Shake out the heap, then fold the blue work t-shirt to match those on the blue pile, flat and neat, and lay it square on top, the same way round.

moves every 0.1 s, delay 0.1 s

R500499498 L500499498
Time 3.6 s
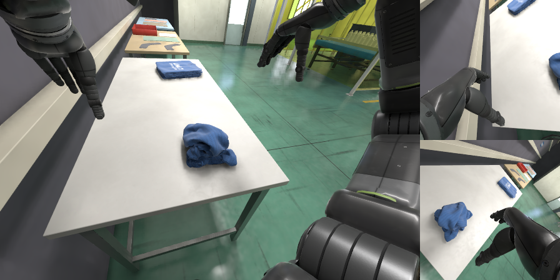C541 R548526357500600500441500581096t515488623i521606624m504606625r487607622l472604602e605536313 L445538322500600500559500419096t515512623i521394624m504394625r487393622l472396602e408513245 E464534

E491499
E467497
E433495
E401492
E379490
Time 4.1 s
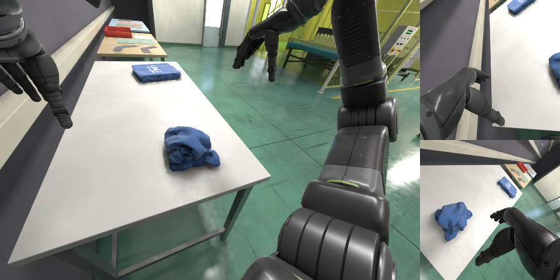C538 R517527364500600500424500565096t515488623i521606624m504606625r487607622l472604602e583537334 L426539306500600500576500435096t515512623i521394624m504394625r487393622l472396602e407514223 E451533

E371489
E379490
E402492
E437495
hold
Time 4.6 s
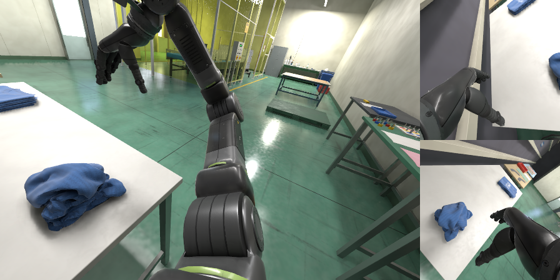C530 R438530350500600500401500511096t515488623i521606624m504606625r487607622l472604602e509540362 L395542250500600500599500489096t515512623i521394624m504394625r487393622l472396602e426517171 E416530

hold
hold
hold
hold
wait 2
B499498501
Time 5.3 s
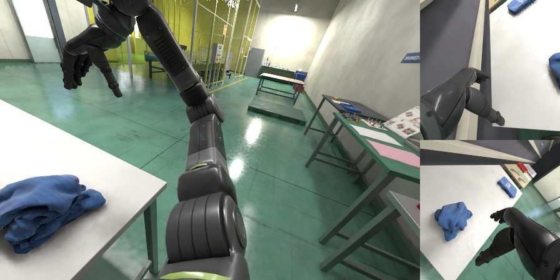C530 R433530347500600500400500507096t515488623i521606624m504606625r487607622l472604602e503541363 L394543246500600500600500493096t515512623i521394624m504394625r487393622l472396602e429517168 E414530

B496493502
B492487503
B488480505
B484474507
B481469509
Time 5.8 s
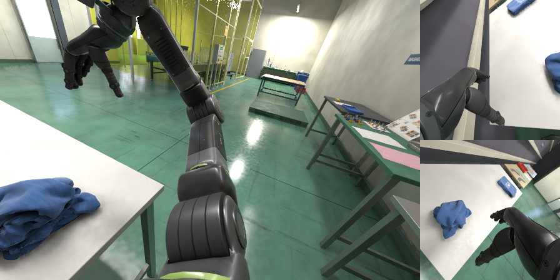C530 R433530348500600500400500507096t515488623i521606624m504606625r487607622l472604602e504541363 L394543246500600500600500493096t515512623i521394624m504394625r487393622l472396602e429517169 E414530

B478465510
B475459511
B473455512
B471451513
B468447514
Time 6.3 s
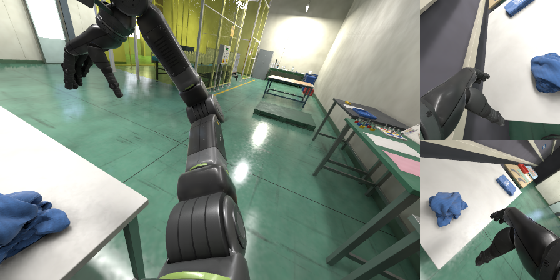C530 R433530348500600500400500507096t515488623i521606624m504606625r487607622l472604602e504541363 L394543246500600500600500493096t515512623i521394624m504394625r487393622l472396602e429517169 E414530

R501498499 B467444515
B465442516
B464440516
B463439516
B463438516
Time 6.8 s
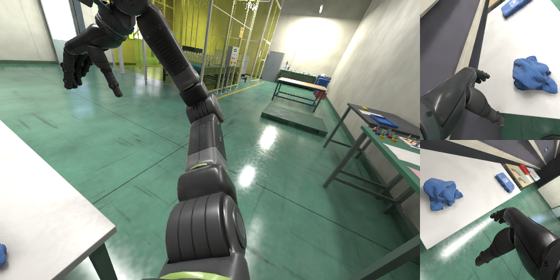C530 R433530347500600500400500507096t515488623i521606624m504606625r487607622l472604602e503540363 L394543246500600500600500493096t515512623i521394624m504394625r487393622l472396602e428517168 E414530

B463437517
B464440517
B464441516
B466443515
B468445515
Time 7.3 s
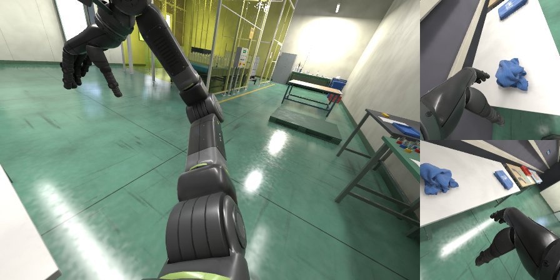C530 R433530347500600500400500507096t515488623i521606624m504606625r487607622l472604602e503540362 L394542246500600500600500493096t515512623i521394624m504394625r487393622l472396602e428517168 E414530

B469447515
B470451513
L500499499 B473455512
B476460511
B479465510
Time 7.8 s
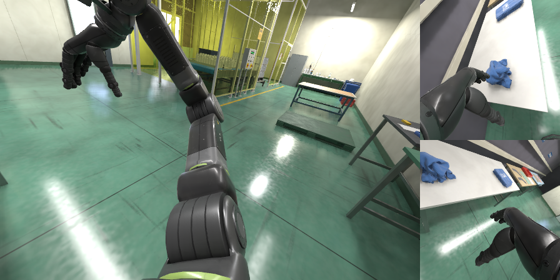C530 R433530347500600500400500507096t515488623i521606624m504606625r487607622l472604602e503540362 L394542245500600500600500493096t515512623i521394624m504394625r487393622l472396602e428517167 E414530

B482470508
B485476506
B488481505
B492487504
B496493502
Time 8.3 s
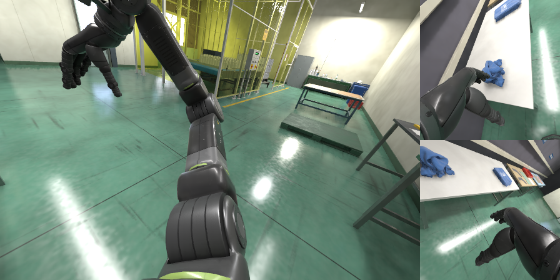C530 R433530347500600500400500507096t515488623i521606624m504606625r487607622l472604602e503540362 L394542245500600500600500493096t515512623i521394624m504394625r487393622l472396602e428517167 E414530

B499497501
B500495504
B500488510
B501480515
B501474520
